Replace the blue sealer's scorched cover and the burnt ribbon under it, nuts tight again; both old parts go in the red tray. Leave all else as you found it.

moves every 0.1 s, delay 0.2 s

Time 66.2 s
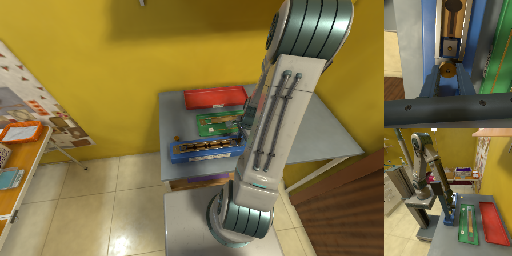C554 R558671354500600500454500589025e546533318 E492554

R500500501500444500500
R500500501500445500500
R500500501500445500500
R500500501500445500500
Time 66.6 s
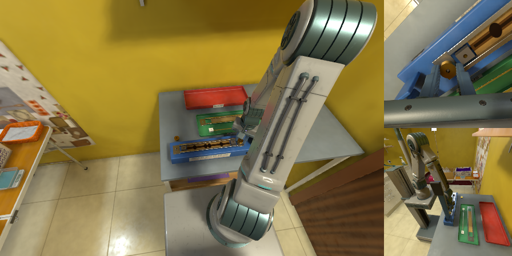C554 R558671354500600500405500530025e552533316 E492554

R500500501500445500500
R499500501500445500500e522504495
R499500501500444500500
R499500501500446500500
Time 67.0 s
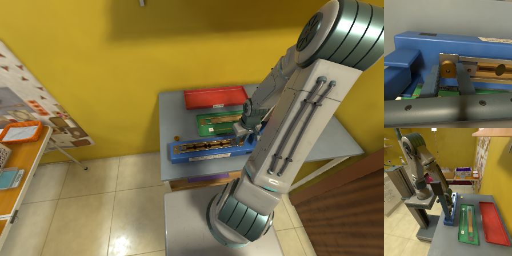C554 R558671354500600500411500454025e559534314 E492554

R499500501500454501500
R499500501500465501500
R499500501500481500500
R499500501500493500500
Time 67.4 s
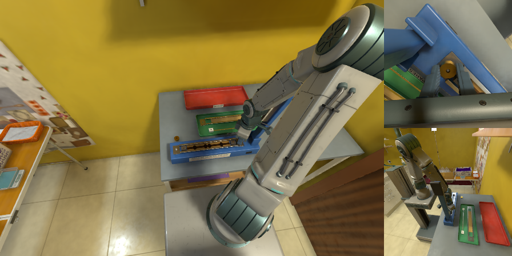C554 R558672354500600500458500409025e566535312 E492554

hold
hold
R499500501500513500511
R499500501500527500500
